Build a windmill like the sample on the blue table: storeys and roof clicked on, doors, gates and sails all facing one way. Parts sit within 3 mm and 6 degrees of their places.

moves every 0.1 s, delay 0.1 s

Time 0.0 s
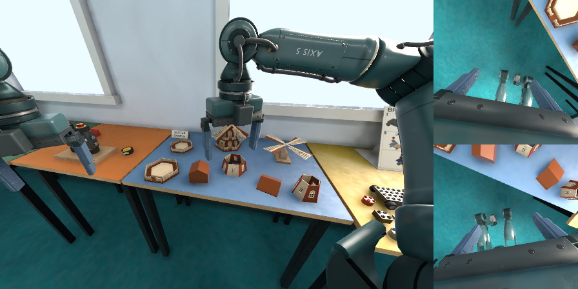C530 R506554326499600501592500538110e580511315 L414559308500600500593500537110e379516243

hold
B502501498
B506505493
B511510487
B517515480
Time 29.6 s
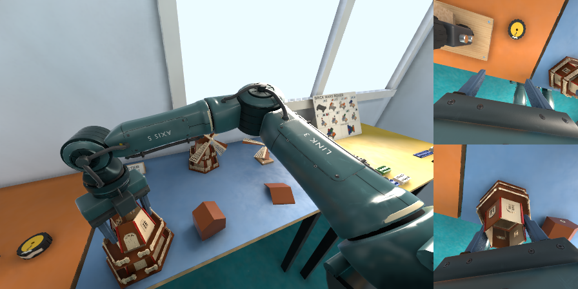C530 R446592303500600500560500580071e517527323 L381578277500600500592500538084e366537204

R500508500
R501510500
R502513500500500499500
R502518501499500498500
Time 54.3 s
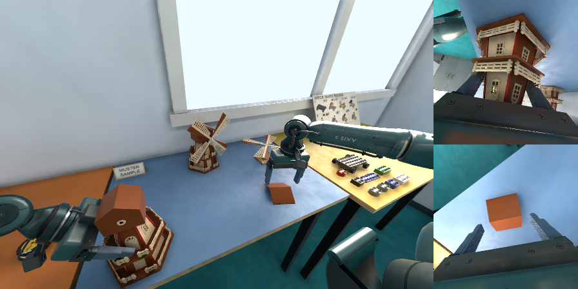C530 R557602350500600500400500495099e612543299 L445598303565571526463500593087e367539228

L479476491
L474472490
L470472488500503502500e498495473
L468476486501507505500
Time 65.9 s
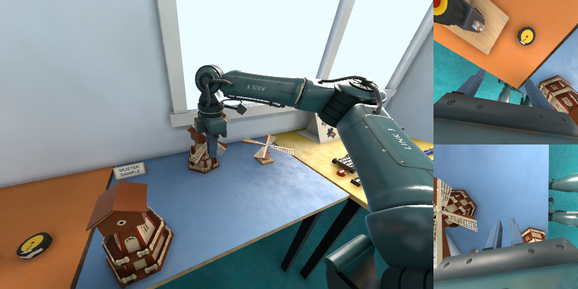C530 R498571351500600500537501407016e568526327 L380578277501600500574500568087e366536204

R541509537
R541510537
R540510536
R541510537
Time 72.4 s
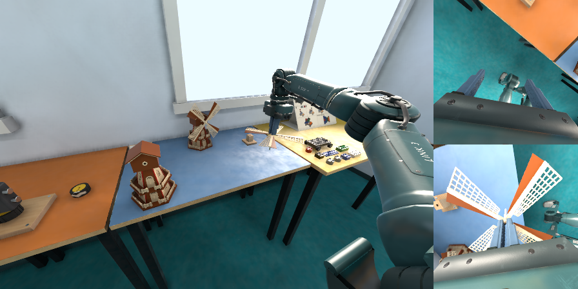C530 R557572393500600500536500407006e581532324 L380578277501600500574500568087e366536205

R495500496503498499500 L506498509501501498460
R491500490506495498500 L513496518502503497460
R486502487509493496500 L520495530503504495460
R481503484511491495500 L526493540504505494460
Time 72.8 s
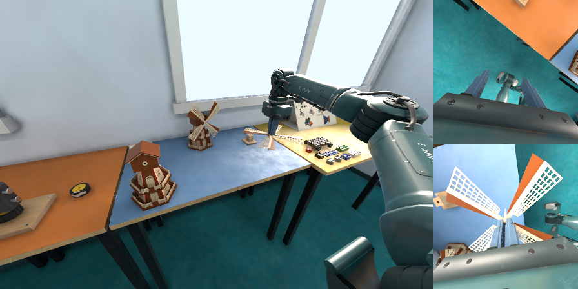C530 R554573391503600506541504409006e587533321 L384577283504600502576496565061e366533211

R478501480513490495500 L528491544505505493460
R477501480513490495500 L530491545506506492465e507487536
R476502480513489495500 L531491546506506492500e510486537
R476502480513489495500 L530491546505506493500
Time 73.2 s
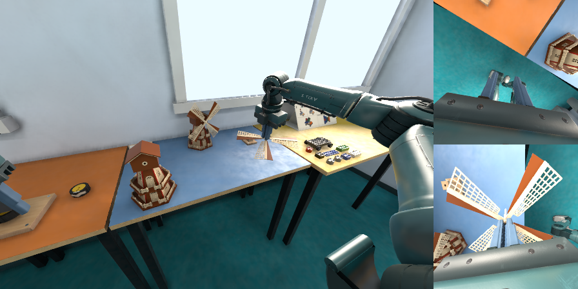C530 R545573382509596527555518418006e594534316 L397573302515598508580483558025e370527227

R476501480513489494500 L530490546505506492500
R476500479513489494500 L530490546506506492500
R476500479513489495500 L529491545506505492500
R476501479513489495500 L530490545506505492500
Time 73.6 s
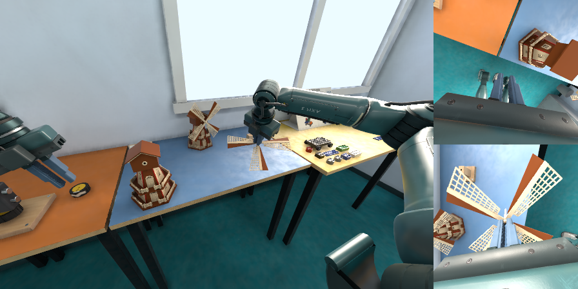C530 R534574373511587547569528433006e596534315 L410569322527595513582470549012e376525245

R476501480513489494500e495495503 L530490545505506493500e523499539
R475500480513489494500 L530491545505506493500e525501537
R475500479514490494500 L528492542505505493500e526503535
R475500479514490494500 L524493537505504494500
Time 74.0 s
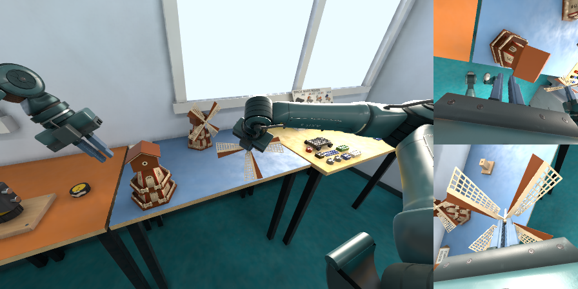C530 R523574364508575566581533452006e592532317 L423565341539590517581457540012e387526261

R475500479513489495500 L519493528504503495500
R475499479513489495500 L513495519503502497500
R474499479513489494500 L506498509502501498500
R473500478513489494500 L501500503
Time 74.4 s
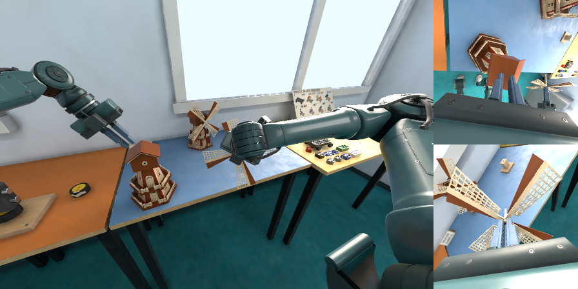C530 R512574355502559581590534473006e583530322 L431562352546587519580450534012e394528269

R472500478514489494500e463492514 L499500500500500500500
R471499478514489494500e456486512
R469499478513490495500e447478508
R467500478513490495500e438473502
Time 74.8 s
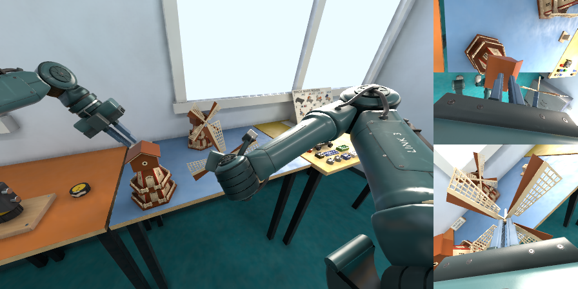C530 R500574345493542591596528495006e564524327 L431562352546587519580450534012e394528269

R464500477514489494500e429470494
R461501477514489494500e423471485
R456501477513490494500e419475475
R453502477513490494500e420479465
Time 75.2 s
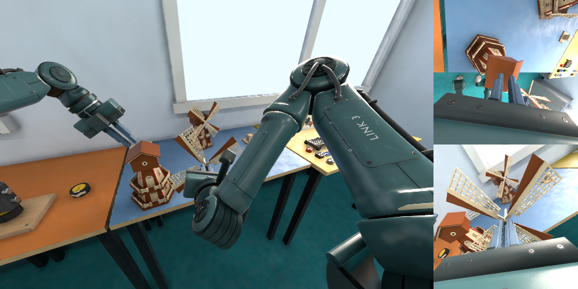C530 R484574335481523595597519515006e531512321 L431562352546587519580450534012e394528269

R451502478512490495500e428486459
R450503479511490495500e441498463
R452504480510491495500
R458504482509492496500
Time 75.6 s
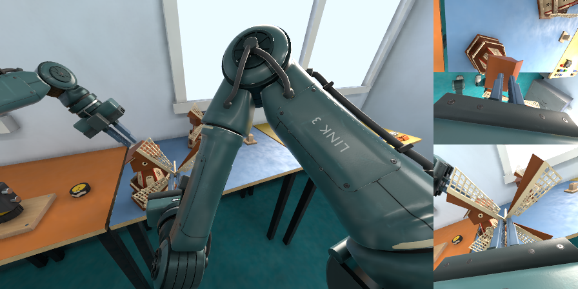C530 R462575326468508595595507531006e505510306 L431562352546587519580450534012e394528269

R468502486507494497500e478513489
R479501491505496498500e488510495
R490501496e494505498
R496500498
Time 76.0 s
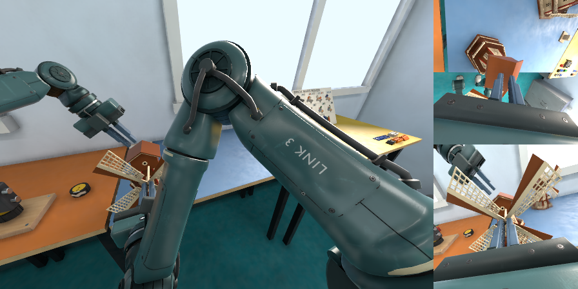C530 R450576321462500592592500538006e498514303 L431562352546587519580450534012e394528269

hold
hold
R498501504 L500507500500501500500
R496502507 L500513500500502500500
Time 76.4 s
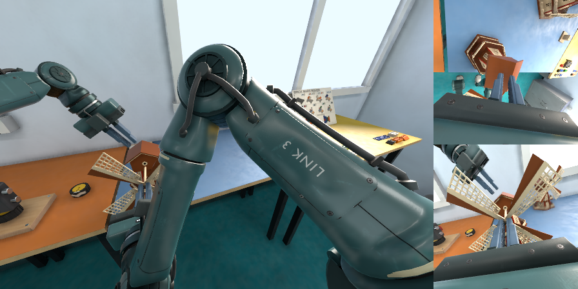C530 R449576321461500592592500539006e498514303 L431562352546587519580450533012e393528269

R495503508 L500513500
R496503507501501500500 L500511500
R497501504 L500509500
L499508500499500501500
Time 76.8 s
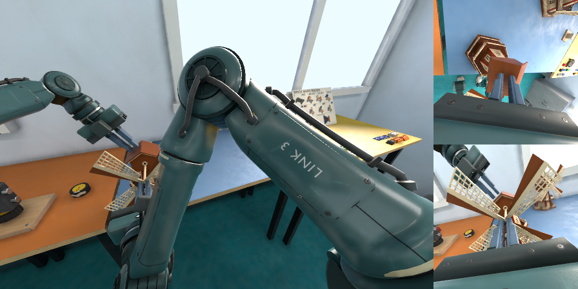C530 R448577324462499593593500538006e497515303 L431568352547587518580450532013e392531269

R500500500 L499507500
hold
hold
L500507500
R499500503
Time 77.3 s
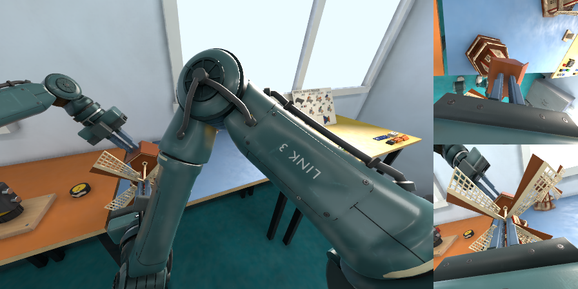C530 R447577324462499593593500538006e497515303 L431568352547587518580450532013e392531269

R498500505500499499500
R497500506
R497500506
R498500506
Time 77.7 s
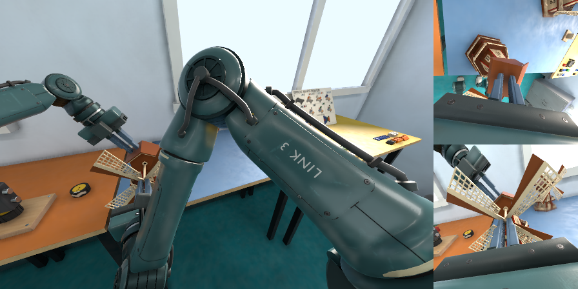C530 R447577326461499592592499539006e498515304 L431568352547587518580450532013e392531269

R498500506
R497501506
R497501506
R498501506
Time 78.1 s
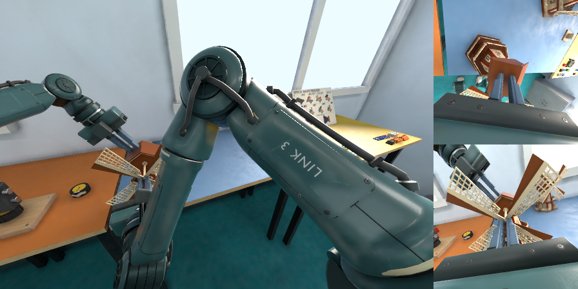C530 R446577328462499592592499538006e498515304 L431568352547587518580450532013e392531269

R498500506
R498500506
R497500505
R497501505
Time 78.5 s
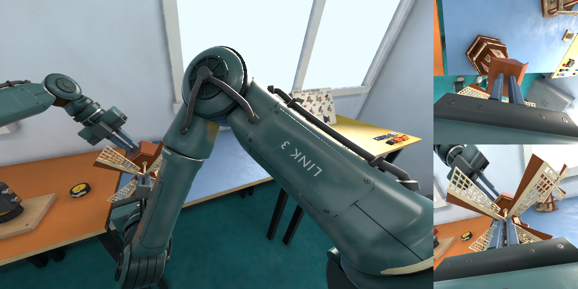C530 R445577331462499592592499538006e499514304 L431568352547587518580450532013e392531269

R498501506
R498500506
R498500506499500500500
R497500506
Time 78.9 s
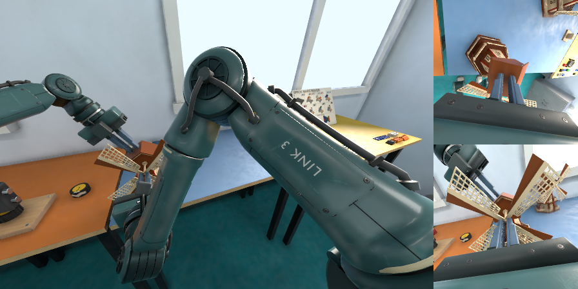C530 R444577333462500592592499538006e499514305 L431568352547587518580450532013e392531269

R498501506
R498501506
R498501506
R497501506
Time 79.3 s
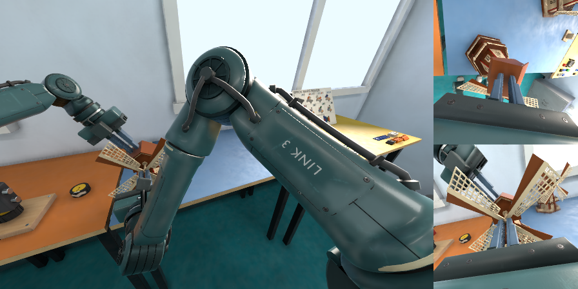C530 R443577335462500592592500538006e500515306 L431568352547587518580450532013e392531269

hold
hold
R499500502500500500510
R499500502500500500507
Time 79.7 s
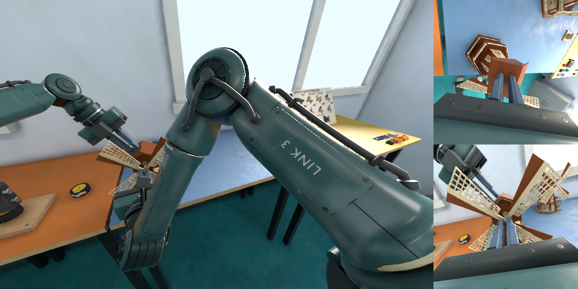C530 R442577336462500592592500538006e500515306 L431568352547587519580450532013e392531269

hold
hold
hold
R501501498
R503501493500500500540
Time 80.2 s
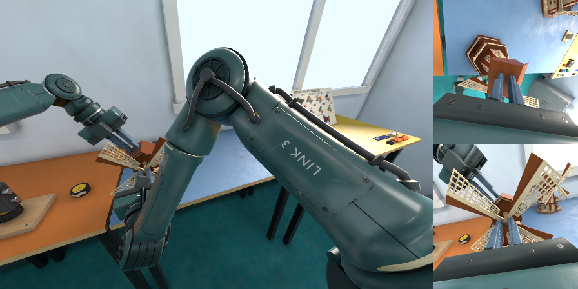C530 R442577336462500592592500538013e500515306 L431568352547587519580450532013e392531269

R505500488500500500540 L500501500
R506500486500500500540 L499492500499501501540
R508500480500500500540 L495481497500500501540
R510500473500500500540 L489472492500500500540e499484493
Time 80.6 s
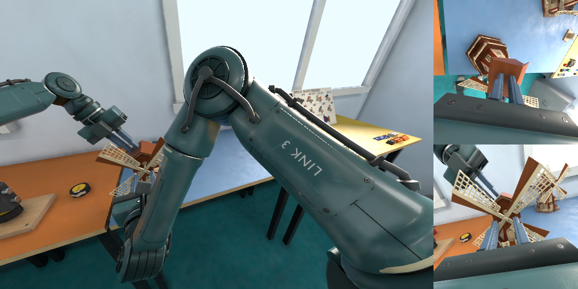C530 R445577330462500592592500538040e499514304 L430565352546587517581451532019e393529269

R510500474500500500535 L479473485500500500540
R508500480 L471478480500500500540
R504500488 L469483479500500500539
L472486480
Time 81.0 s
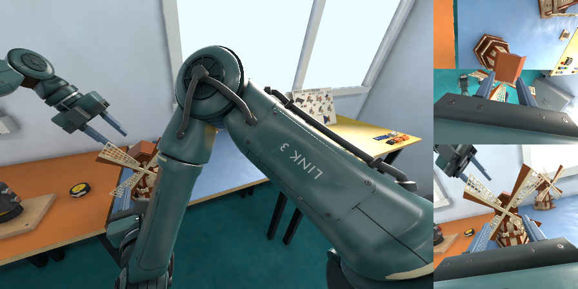C530 R449577320462500592592500538076e496515302 L420555345546587518581451532055e388525262

L479489485
L485492490
L492496494
L497499498
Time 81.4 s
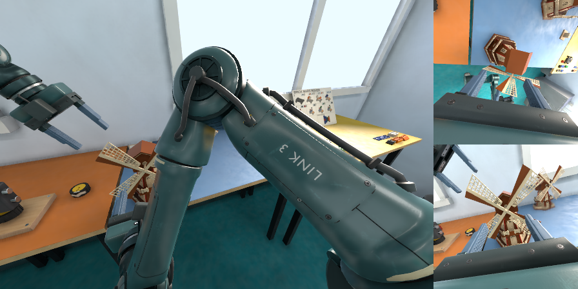C530 R449577320462500592592500538079e496515302 L412550339546587518581451532080e384524257

hold
R501500500
hold
hold
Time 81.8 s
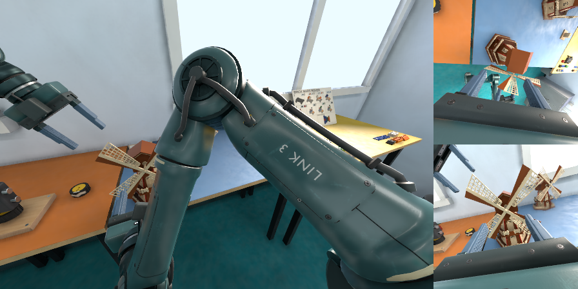C530 R449577320462500592592500538079e496515302 L412550339546587518581451532080e385524258

hold
hold
hold
hold
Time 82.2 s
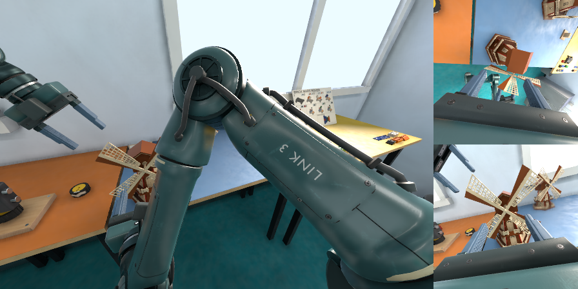C530 R449577320462500592592500538079e496515302 L412550339546587518581451532080e385524258

hold
hold
hold
hold
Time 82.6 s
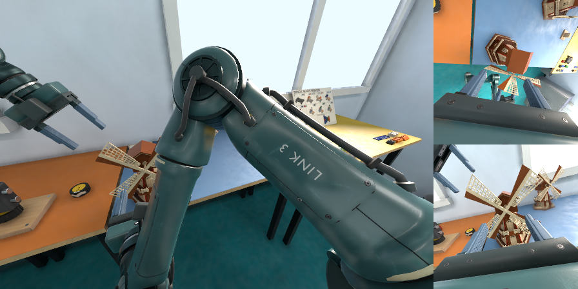C530 R449577320462500592592500538079e496515302 L412550339546587518581451532080e385524258

done
